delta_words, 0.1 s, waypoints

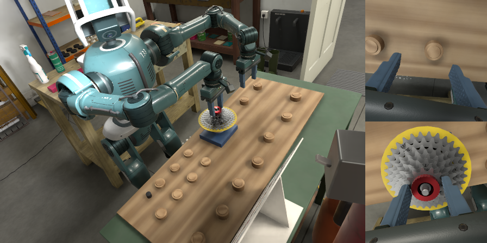R 29 624 777, 1 100 1, -63 1 -77, 46. L 190 645 973, 1 100 0, -73 0 -68, 71. Base. Camera 774, -11 65 75, 99 17 0

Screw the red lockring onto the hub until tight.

R down 1 away 1 ccw 20 L right 0 tipaway 0 B500500500
